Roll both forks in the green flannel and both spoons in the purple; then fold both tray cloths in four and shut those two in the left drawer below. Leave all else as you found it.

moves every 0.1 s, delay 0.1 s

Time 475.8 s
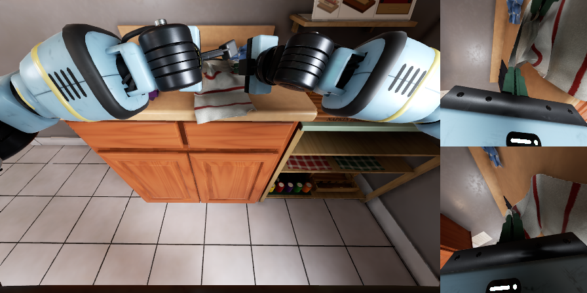C548 R512541362460532586502594465003e605535286 L483538360500531595501595469002e410536293 E500549

R501504490505499500500 L502503487504498500500e505522502
R501505491504499500500 L502505487504498500500e507522502
R501505492504498501500 L502506488504498501500e506522501
R501506493504497501500 L502507489504498501500e506523500
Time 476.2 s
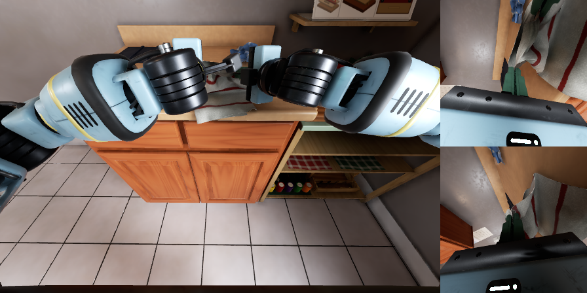C548 R513543358458526587502596472003e608539284 L484539354498526597501597474002e413545293 E500549

R501506493504498500500 L501508489504498500500e506523499
R501508493503498500500 L501509489504498500500e507525498
R501508494503498500500 L501508489504498500500e508524498
R501507494504498500500 L502509490504498500500e508523497
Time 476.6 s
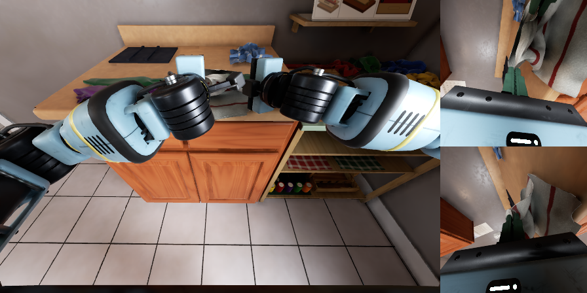C548 R513546355455521587502597477003e611543282 L484543350495520598501598480002e416556293 E500549

R501508493504498500500 L502509490504498500500e508525496
R501507494503498501500 L502509490504498500500e509524496
R501509495502498501500 L501510490503498500500e508524495
R501508495503498500500 L501510491502498500500e509524493
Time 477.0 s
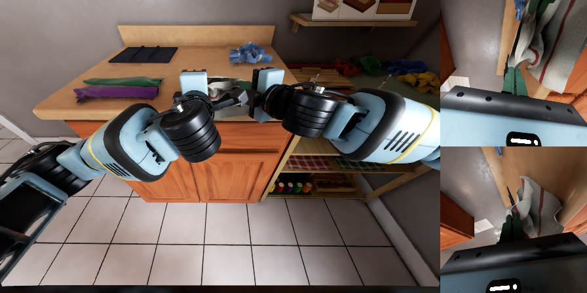C548 R514549352452517586502598482003e613547280 L485547345492515599501599485002e419566291 E500549

R501509495 L501511493502498500500e509524492
R502509496502499500500 L501512493502498500500e508523492
R502509497501498500500 L502512493502498500500e507520492
R501507498501498501500 L502510494e505516493
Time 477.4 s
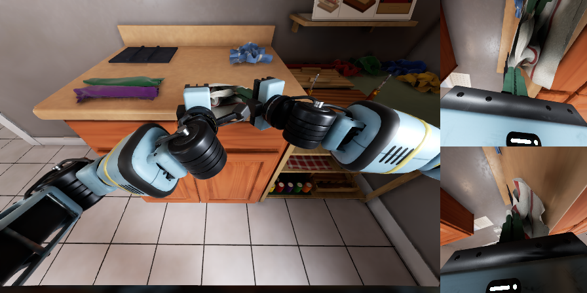C548 R514553350450515585503599485003e615550278 L486552342489512599501599488002e423576287 E500549

R501506498 L501508495501499500500e504513494
R501506498501500500500 L500506497e503511495
hold
R500501500 L500501500
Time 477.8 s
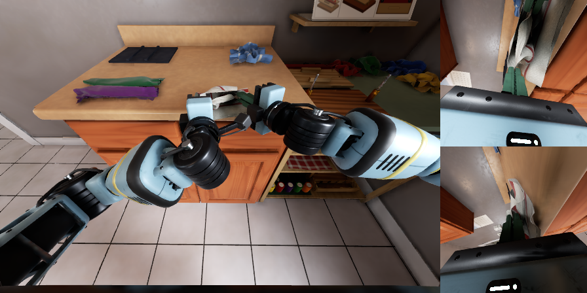C548 R514555350449513585502599486003e615552277 L486555340488511599501599489002e424580285 E500549

hold
hold
R500502500 L500502499e502505497
R500503500499499500500 L501504499499500499500e504509495
R500504500498499499500 L501505499e505510495
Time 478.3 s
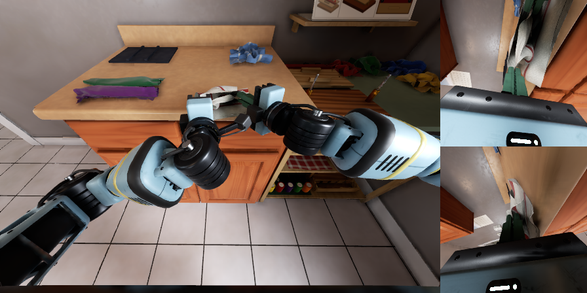C548 R514556350449513585502599486003e615553277 L486556340488512599501599488002e425582284 E500549

R500505500497500499500 L501505500498500499500e505510495
R500505500 L501505500e505510494
R500503500499500500500 L500504499e504509494
R500502500499500500500 L500503499e502506496
